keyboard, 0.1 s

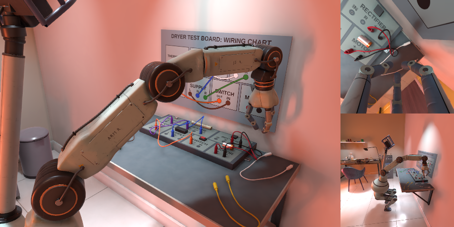R 331 359 802, 14 99 9, 89 -8 -45, 21, tips 0 -19 147, 16 10 147, -17 9 147. Base. Camera 505, 0 36 93, 100 -1 0

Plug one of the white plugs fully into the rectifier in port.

> d2 f4 s4 i2 e10 j1
